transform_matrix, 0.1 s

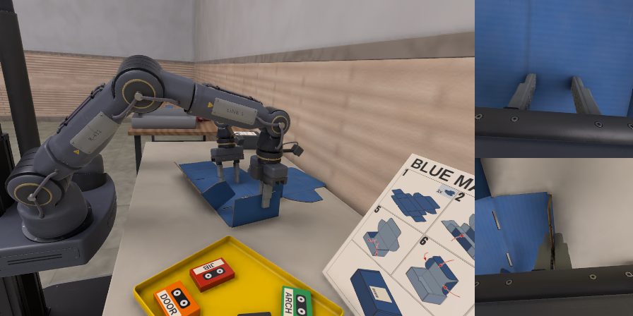R 593 -297 58, 0 0 -100, 18 -98 0, 3. L 568 -50 17, 5 -27 -96, -98 -18 0, 50. Base. Camera 303 -879 397, 31 89 -32, 95 -31 6
right matrix: 0.984 0.179 0.000 0.593 0.179 -0.984 -0.004 -0.297 0.000 0.004 -1.000 0.058; gripper: 0.003
left matrix: 0.168 -0.984 0.050 0.568 -0.947 -0.176 -0.267 -0.050 0.272 -0.003 -0.962 0.017; gripper: 0.050
base: 0.000 0.000 0.000

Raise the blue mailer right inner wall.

right matrix: 0.984 0.179 0.000 0.594 0.179 -0.984 -0.004 -0.297 -0.001 0.004 -1.000 0.058; gripper: 0.000
left matrix: 0.168 -0.985 0.045 0.565 -0.951 -0.174 -0.256 -0.049 0.260 0.000 -0.966 -0.003
